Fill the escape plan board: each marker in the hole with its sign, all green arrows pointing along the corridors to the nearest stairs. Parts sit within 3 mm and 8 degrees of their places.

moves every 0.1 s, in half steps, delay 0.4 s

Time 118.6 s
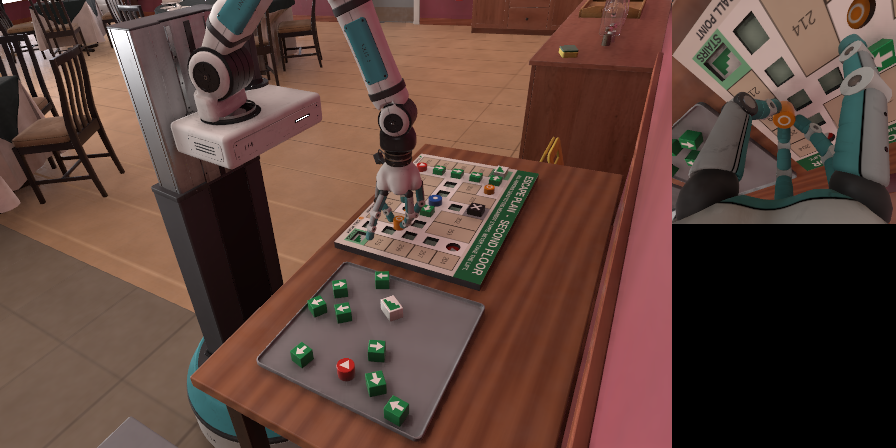C534 R520655485500600499585500448023t500481646i590471645m512516646r488516646l410471645e476501499

R513510553
R507512531
R501508513
hold
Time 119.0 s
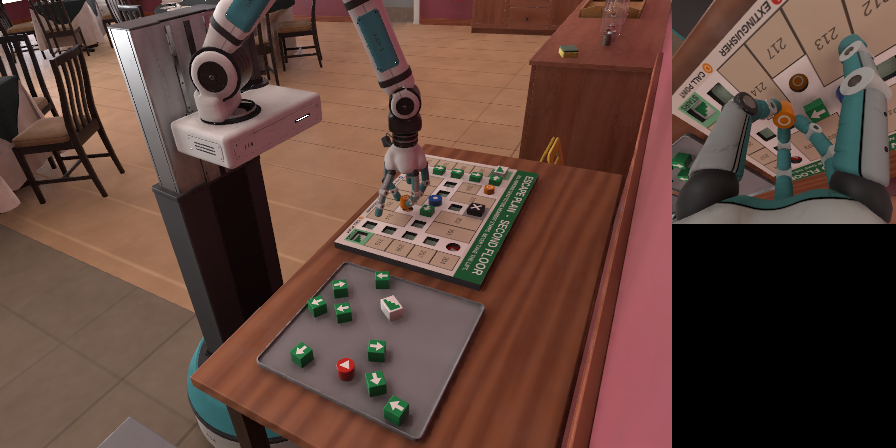C534 R527655508500600499585500448023t500481646i589471645m512516646r488516646l410471645e480502512

hold
R499498498
R500500500
R500510500
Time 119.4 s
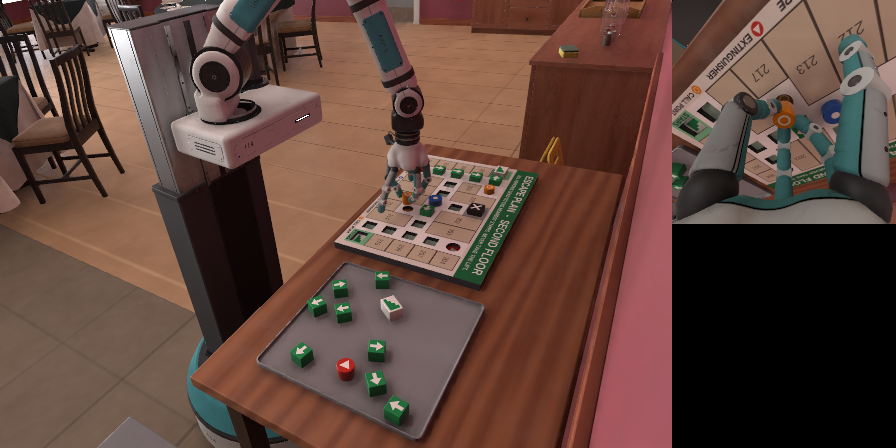C534 R528657514500600500585500448023t500481646i589471645m512516646r488516646l410471645e483504516

R497518499
R497516499
R497510499
R497508499
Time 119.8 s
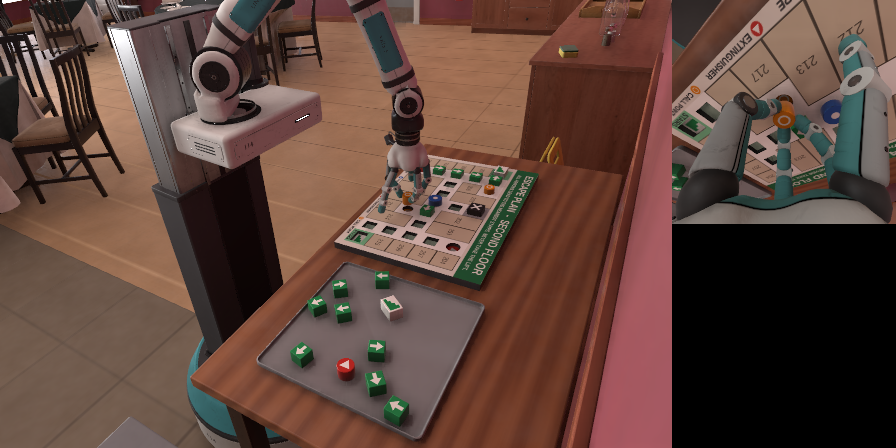C534 R529658514500600500585500448023t500481646i589471645m512516646r488516646l410471645e483504516

R497508499
R497512499
R498514501
R498510501
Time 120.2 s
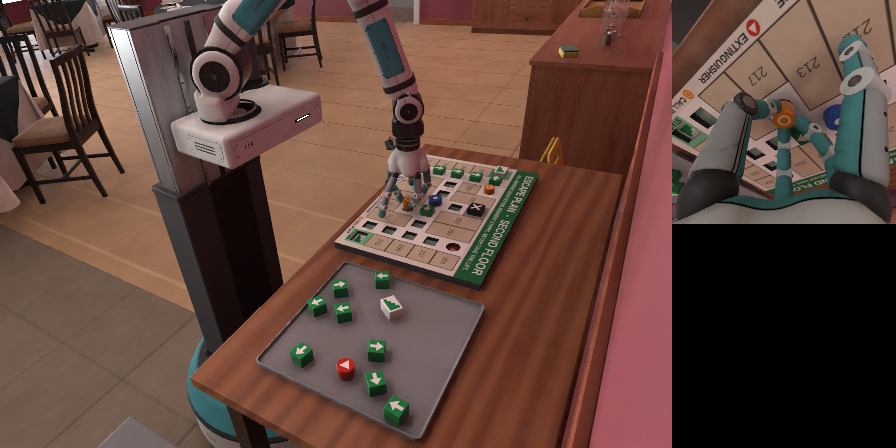C534 R529661514500600500585500448023t500481646i589471645m512516646r488516646l410471645e485506516

hold
R497498499
hold
hold
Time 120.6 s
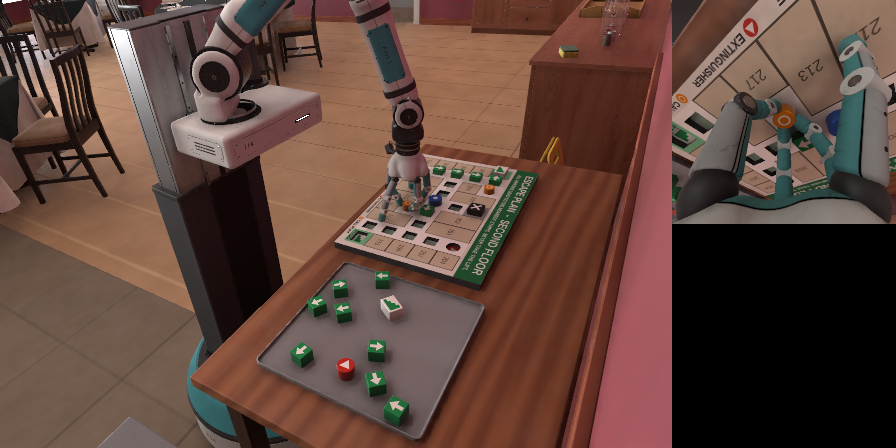C534 R529664514500600500585500448023t500481646i589471645m512516646r488516646l410471645e487508516

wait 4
R497500499t500506497m497495497r503495497
Rt500499500m500499500r500499500
Rm500501500r500501500
Rm500501500r500501500
Rt500500499m500501500r500501500
R497498499t500499500m501501500r499501500
R497482499t500495500i502499499m503504500r497504500l498500499
R496468498t500490500i512496493m506507500r495507500l488496493
R491464485500504500500i513496492l485495491
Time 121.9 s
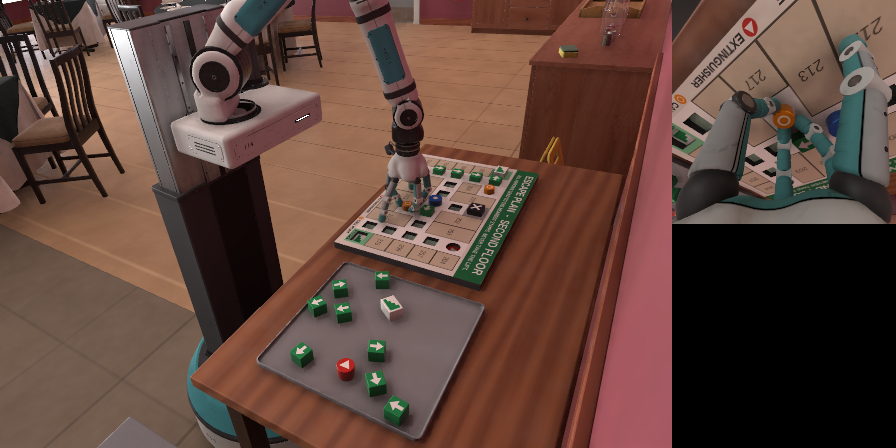C534 R529665514500600500585500448026t500479646i589471645m512517647r487517646l410471645e488509516

R482472466500508500500t500495500i513496492m503504500l485495490
R472480442500514500500i512496491l488496491
R461486421500520500500i510496492l492497493
R454492404500524500500l495498495
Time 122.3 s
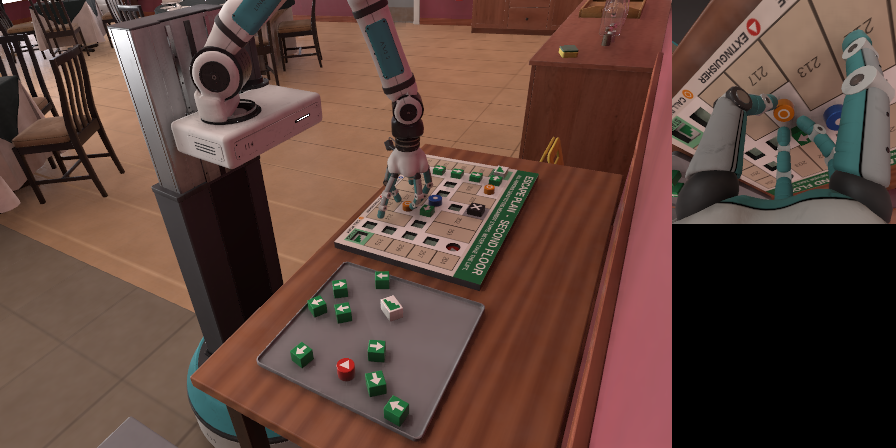C534 R529661514500600500585500448035t500474646i593470644m515521646r485521646l407470643e485506516

R449496396500528500500i504499496l497499497
R448500391498528501500
R448500391498528501500i501500499
R449498393498526501500
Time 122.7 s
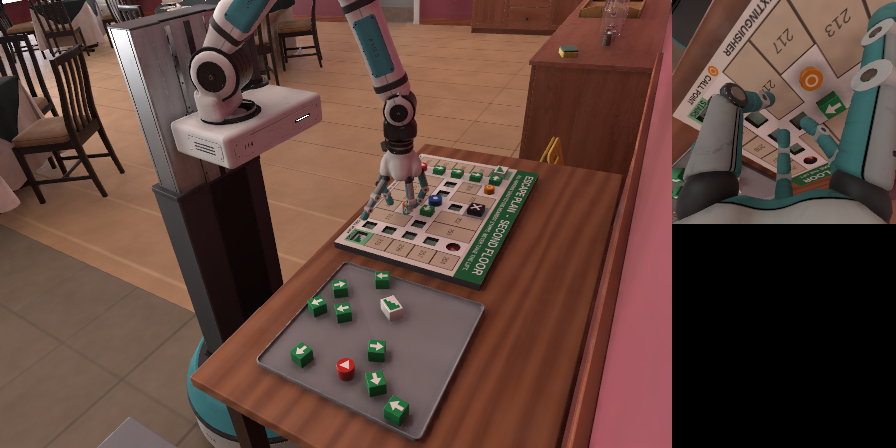C534 R522657500500600500578500438045t500469646i610464632m518524646r482524647l390464631e480502509

R448498394498526501500i502499498
R448498391497528499500i504499496
R448500391497528499500
R448500391498528501500
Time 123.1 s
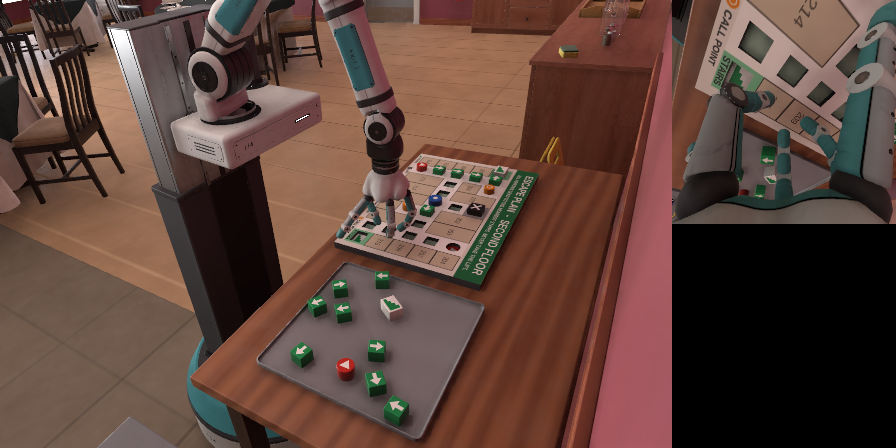C534 R511657476500600501564501423045t500469646i610465632m518524646r482524647l387463629e475501496

R448500391498528501500
R448498391498528501500
R449500393498526501500
R456502408498522501500
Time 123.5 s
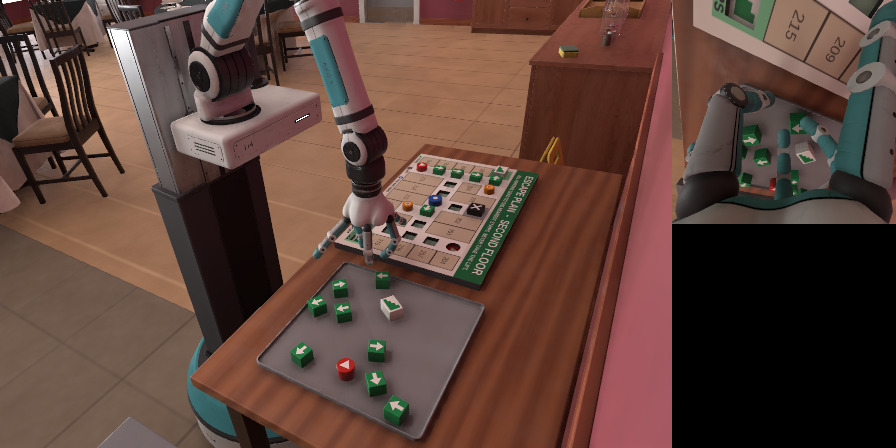C534 R500657453500600501546500411045t500469646i611465631m518524646r482524647l387463629e468502483

R464508426498518501500
R477516451498514501500
R485520472498508501500
R493512488
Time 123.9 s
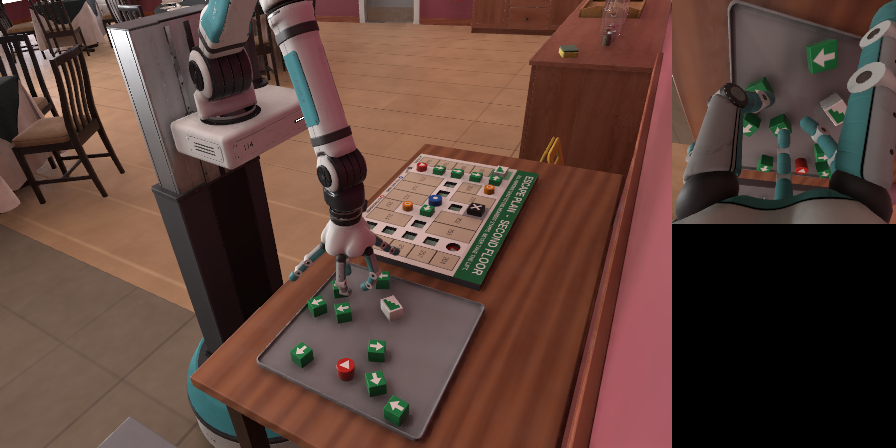C534 R491657433500600500530500405045t500469646i611465631m518524646r482524647l387463629e460505471

hold
hold
hold
hold
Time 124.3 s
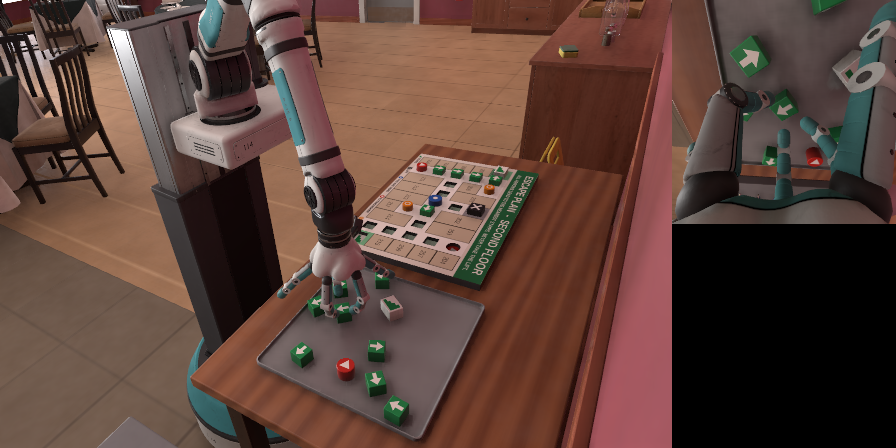C534 R485661420500600500519500402045t500469646i611465631m518524646r482524647l387463629e458509464

hold
R501498502
hold
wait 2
R498512501500502500500t500503500i502499498m498497500r502497500
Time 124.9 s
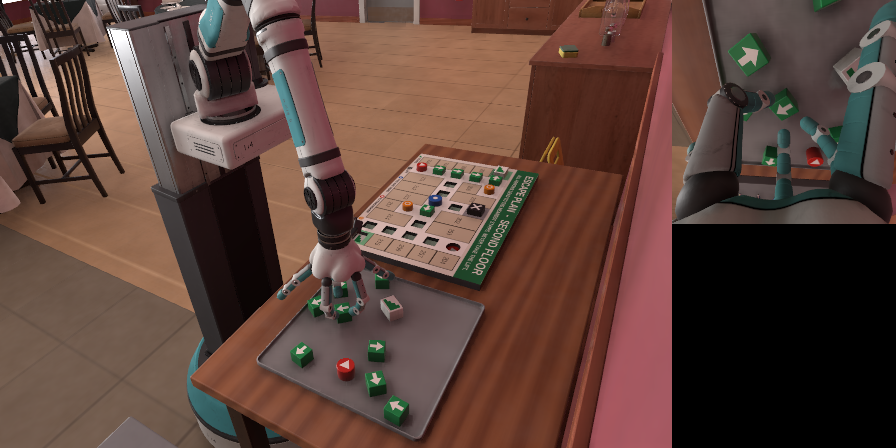C534 R485661420500600500520500402045t500469646i611465631m518524646r482524647l387463629e458510464

R498524501t500504500m497496500r503496500
R500522500t500504500r503496500
R498514501t500504500m497496500r503496500
Rt500504500i502499498m497496500r503496500
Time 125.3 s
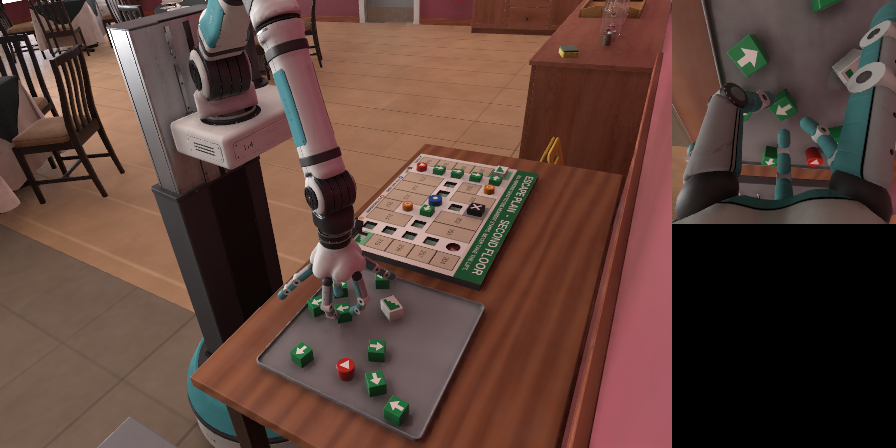C534 R485661420500600500519500402045t500469646i611465631m518524646r482524647l387463629e458510464

Rt500504500m497496500r503496500
R498488501t500499500m498498500r502498500
R498476501t500503498m498498498r502497498l501501501
R498462501t500507497i498501502m497496497r503495497l504502504
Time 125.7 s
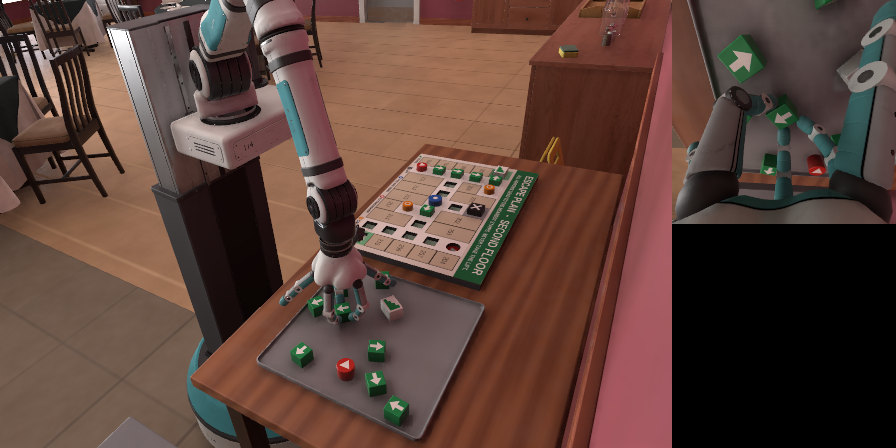C534 R485665420499600500519500402034t500475646i611464631m514520647r486520647l387463629e460513462

R498454501t500510495i494502506m497494496r504494496l506502505
R500468500t500509496i492502507m498495497r503494497l506502505
R498488501502502499500i493502506m498494498l506502505
Ri494502505l506502505
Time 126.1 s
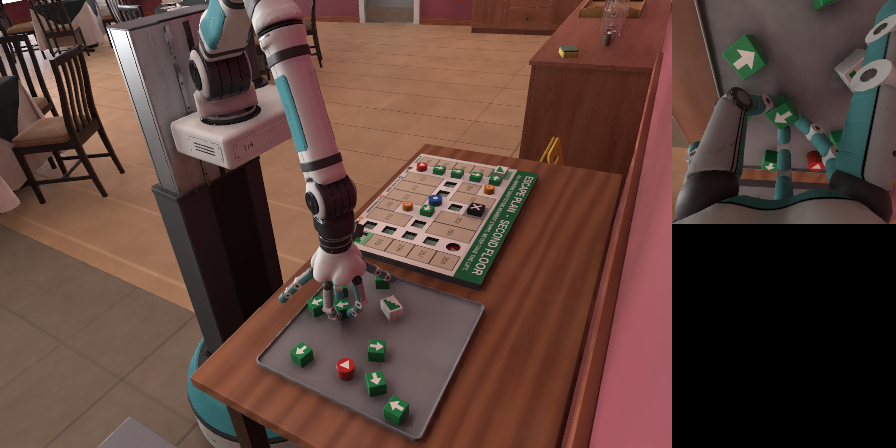C534 R485662420499600500519500402030t500475646i613463630m513518646r487518647l388464629e459511463

R500498500500500500500i495502504l506502504
Rr502493497l506502504
R498498501i498501502l507502504
R499498503t500510496m497493497r503492497l507502504
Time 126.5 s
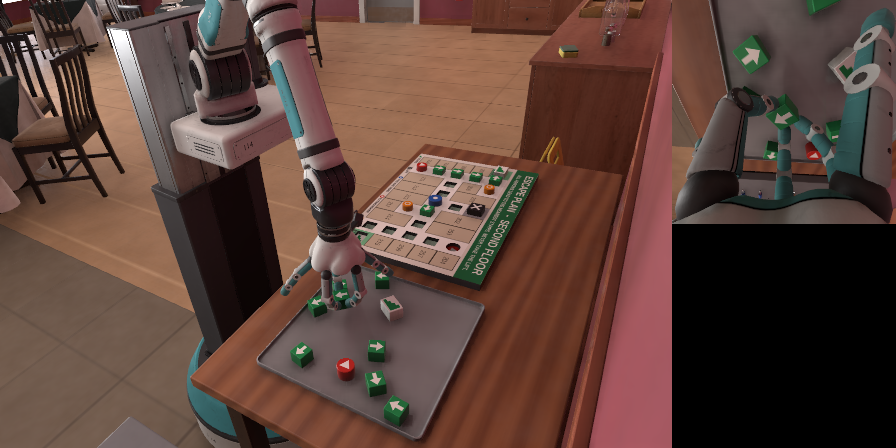C534 R485657420500600500518500402029t500476646i605466636m512518646r488518646l395466636e457507466

R508492514500504500500t500512494m496491495r504491495l507502504
R523486530500508500500t500513494i499500500r504490495l507502503
R539488553500512500500i499500501l505502503
R551492569500516500500i498501501
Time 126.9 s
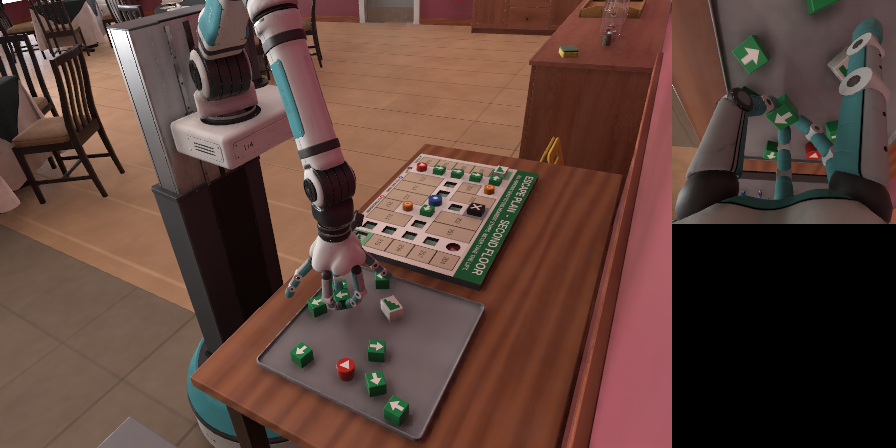C534 R485657420500600500518500402029t500476646i600468640m512518646r488518646l403468641e457507466

R563494581500518500500i497501502m497491496
R571498590502520499500
R573498594501522497500
R573498594499522498500
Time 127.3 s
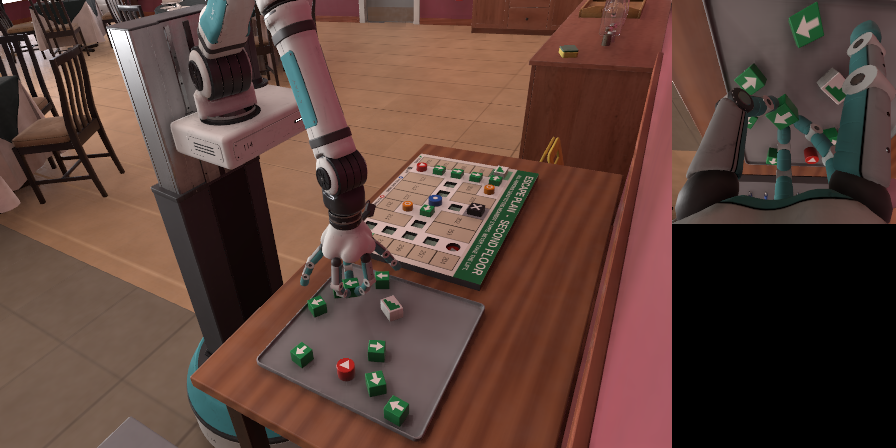C534 R492655429499600500511500401028t500476646i599468640m512517646r488517646l410471645e459505470

R572498592500522500500
R572498592502520499500
R572498592502522499500
R572498592502522499500
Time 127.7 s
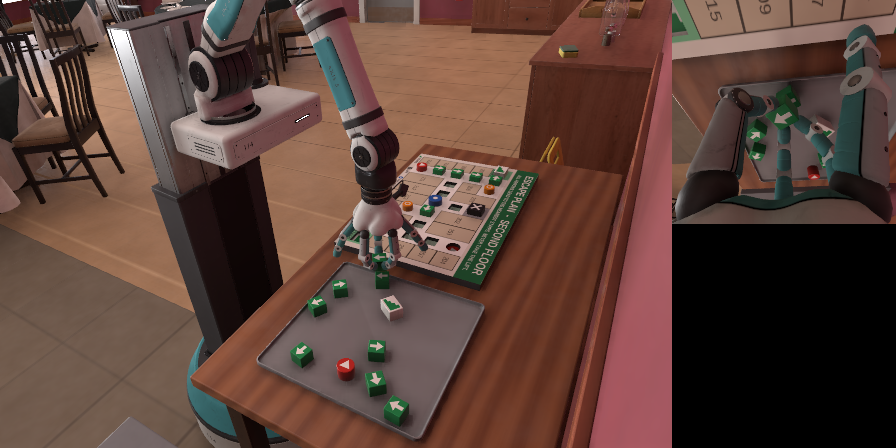C534 R507655448500600500496500400028t500476646i596469642m512517646r488517646l411471645e467504480

R572498592501522497500
R572498592501522497500i499500500m498491496r503490495
R572500592502522499500
R572498592502520499500
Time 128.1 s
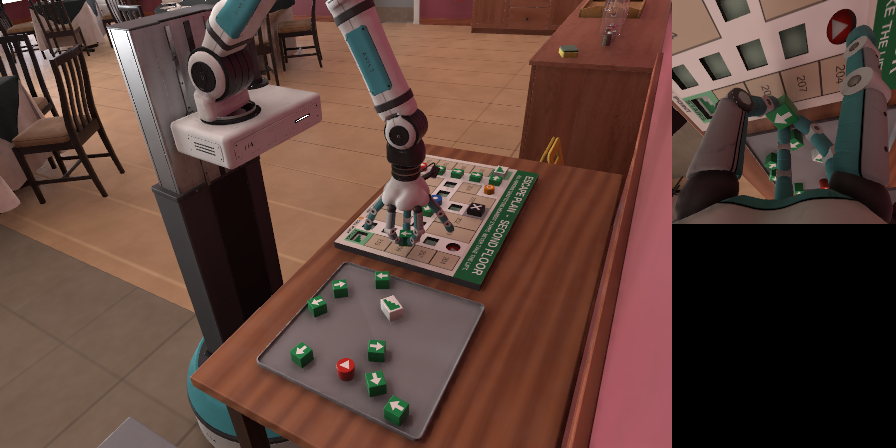C534 R524655468499600499479499402028t500476646i596469642m512517646r488517646l411471645e476504491

R572498592502520499500t500514493i497501501
R571498590502522499500
R561502578502520499500i496501502r502490495
R547504563501514497500i496501502
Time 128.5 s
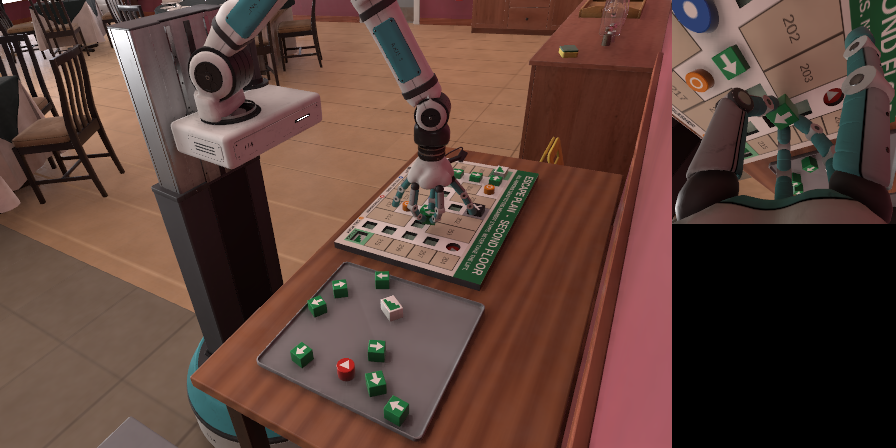C534 R540655488499600499464499407028t500476646i595469643m512517646r488517646l411471645e484507502

R532510541501510497500
R517512525
R506508510502502499500
hold
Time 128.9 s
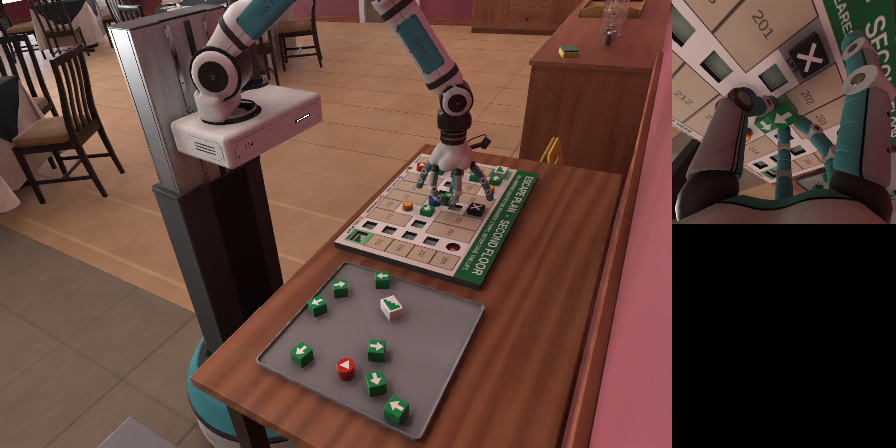C534 R555655506499600500450499413028t500476646i591470644m512517646r488517646l411471645e491512512

Rm499490496r502490496
hold
hold
hold
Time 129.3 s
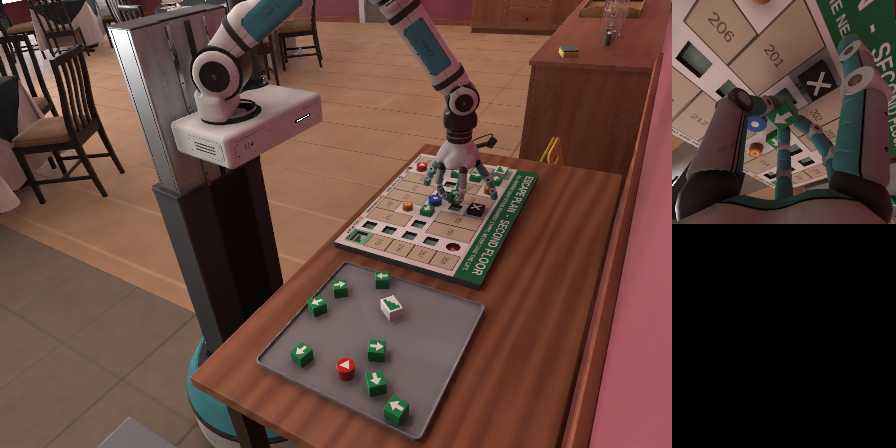C534 R559658511500600500447500415028t500476646i589471645m512517646r488517646l411471645e494516515

hold
R496496498
hold
Rr501489496
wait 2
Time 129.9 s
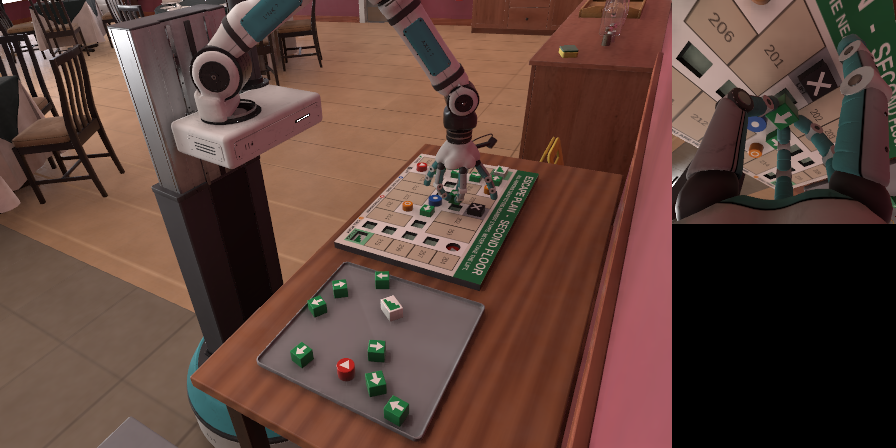C534 R559657511500600500447500415028t500476646i589471645m512517646r488517646l411471645e494516515

R498510501
R498522501
R497522499
R497516499
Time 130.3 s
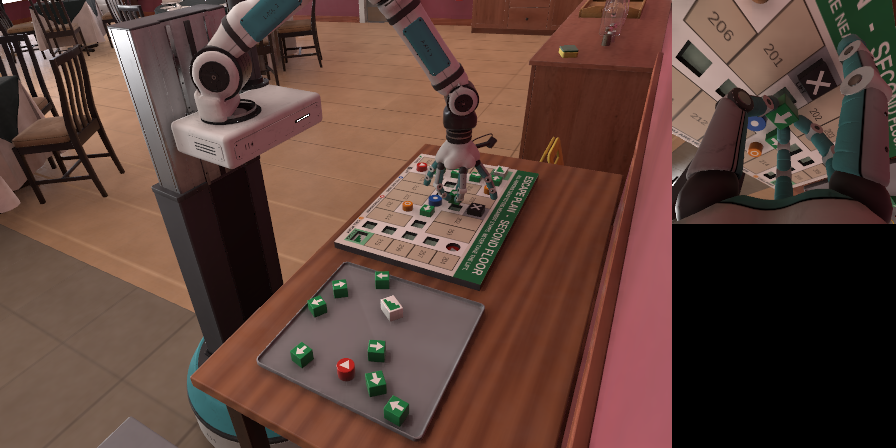C534 R558657511500600500447500415028t500476646i589471645m512517646r487517646l411471645e494516515

R496516500
R497514499
R497508499
hold
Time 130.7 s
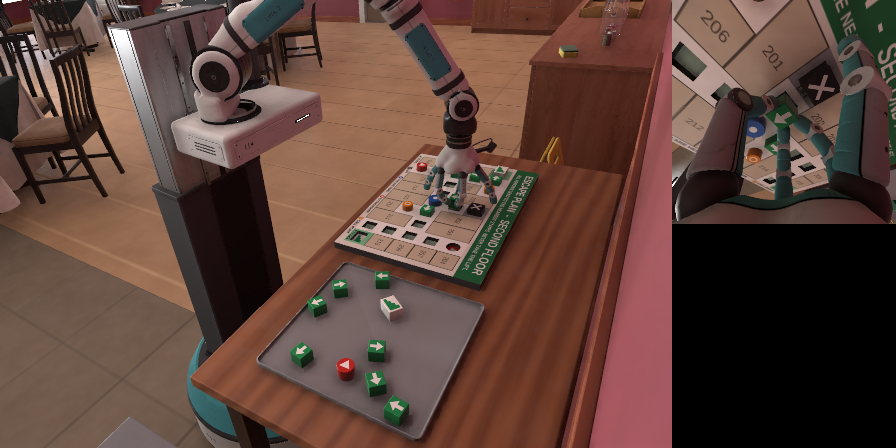C534 R559661511500600500447500415028t500476646i589471645m512517646r487517646l411471645e495518515

Rm500490497
hold
Rt500511495m499493498r502492497
Rt500504499m500498499r500497499
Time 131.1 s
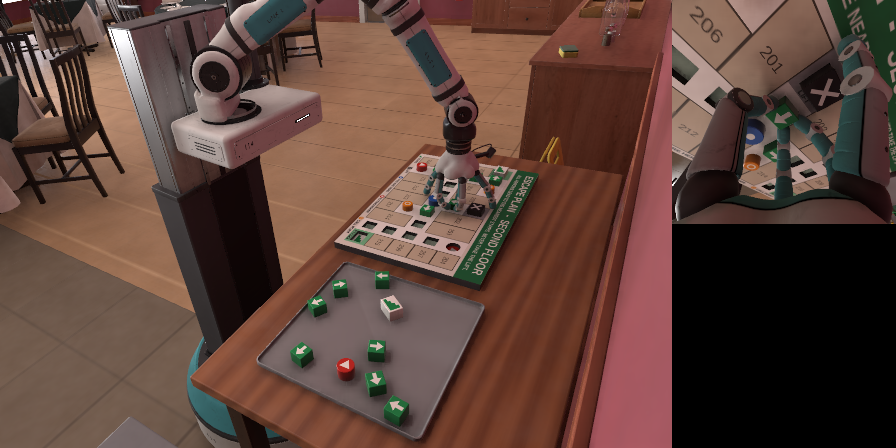C534 R559664511500600500447500415028t500476646i589471645m512517646r487517646l411471645e497520515

R497500499t500499500m500500499r499500500
Rm500500499r499500500
Rm501501500r499501500
Rt500499500m501501500
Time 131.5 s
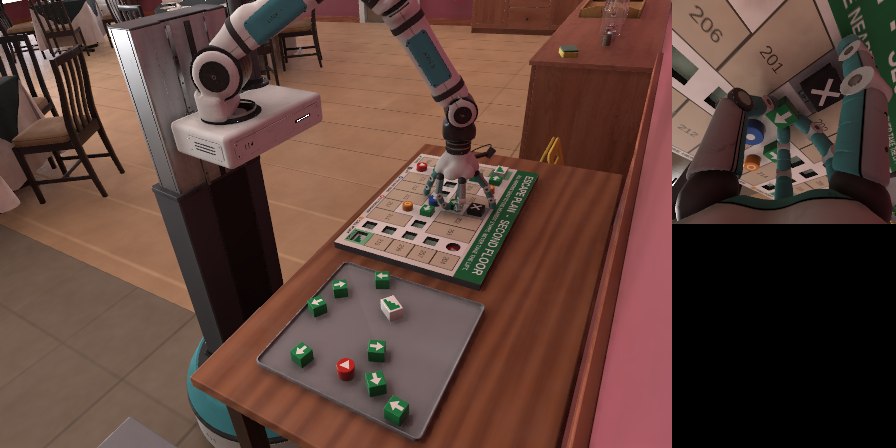C534 R558664511500600500447500415028t500476646i589471645m513517646r487517646l411471645e497520515

R497496499t500497500m503503500r498502500
R497482499t500494500i508498496m505506500r495507500l492497496
R496466498i515495492r496506500l487496492
R488464484500506500500t500498500i518494488l487496492
R477472462500512500500i514495489l488496491
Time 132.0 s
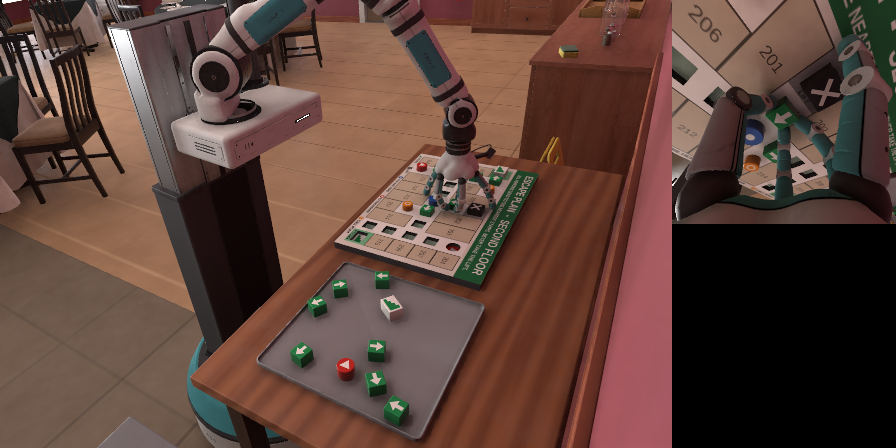C534 R558664511500600500447500415032t500474647i589471645m513518646r487519647l411471645e497520515

R465480435500518500500t500501500i508498493l489496491
R454488413500524500500i507498494l491497493
R447492397500530500500l494498495
R441496386500534500500i505498495
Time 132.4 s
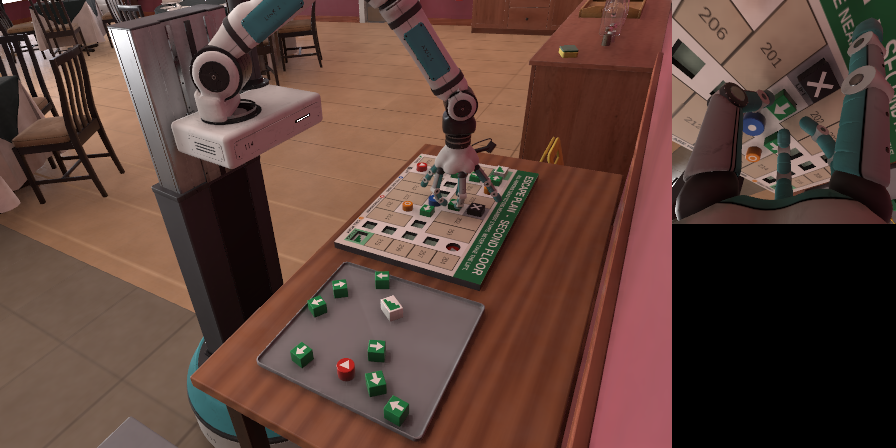C534 R558659509500600500446500416045t500468647i603466637m517524646r483524646l400468639e494517514

R438498381498534501500
R438498381498534501500i504499496l498499498
R439498383498534501500i503499498
R439498383500534500500
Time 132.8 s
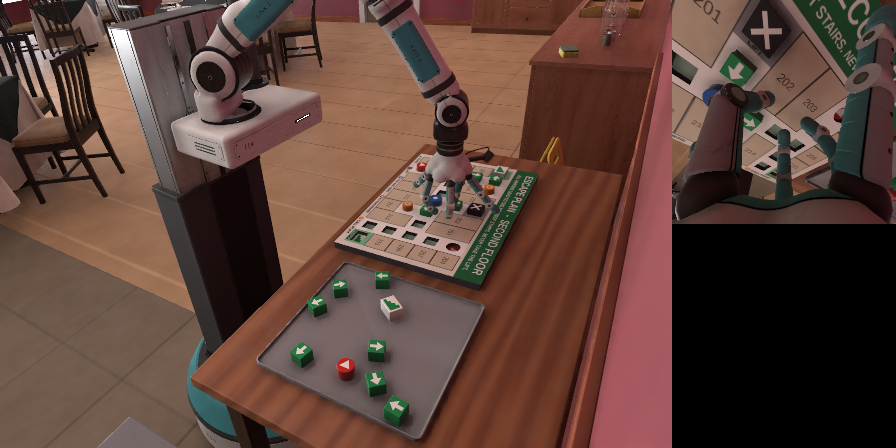C534 R549657492500600500432500427045t500469647i609465633m518524646r482525647l388464630e489512505

R439498383500534500500i503499497l499500499
R438498381498536501500
R438498381498536501500
R439500383498534501500
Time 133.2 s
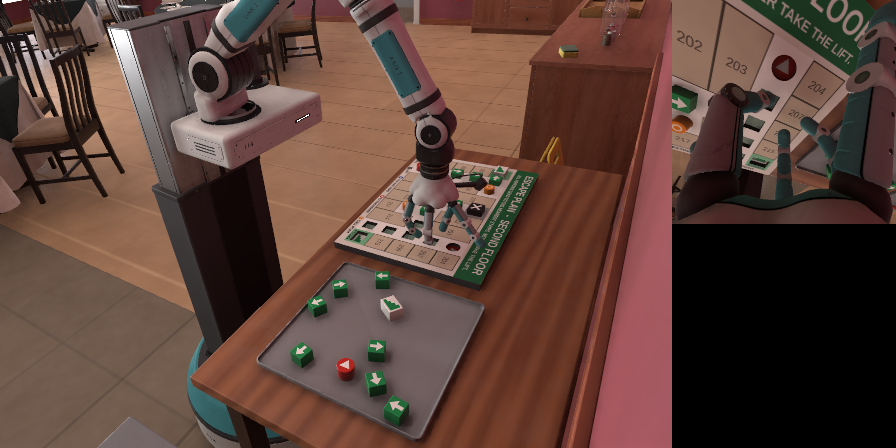C534 R536657466500600500415500447045t500469647i610464632m518524646r482525647l388463630e483510491

R439500383498534501500
R439498383498534501500
R439498383498534501500
R440498385498534501500
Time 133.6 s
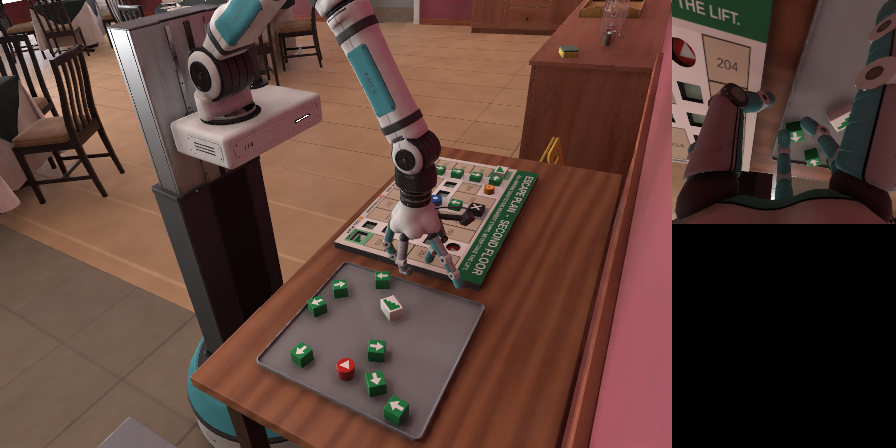C534 R522657441500600501404500471045t500469647i613463629m518524646r482525647l387463629e476511477

R446502399498530501500
R457508421497522499500
R471516448497516499500
R484518470498510501500
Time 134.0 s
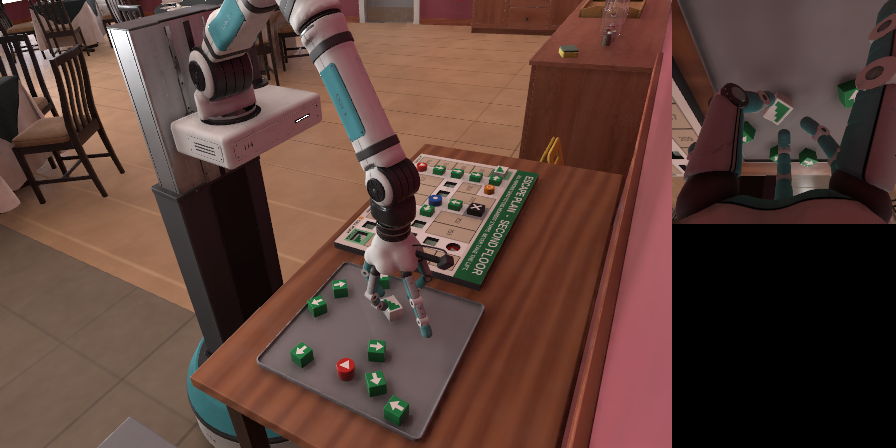C534 R509657415500600501400500497045t500469647i613463629m518524646r482525647l387463629e468516465

R493512488
hold
R498498501
hold
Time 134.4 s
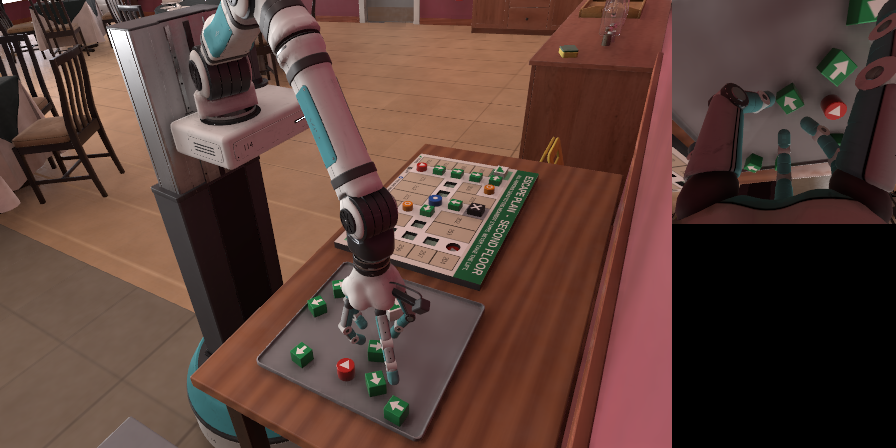C534 R500659397500600500401500515045t500469647i613463629m518524646r482525647l387463629e463522456

hold
hold
R499498503
hold
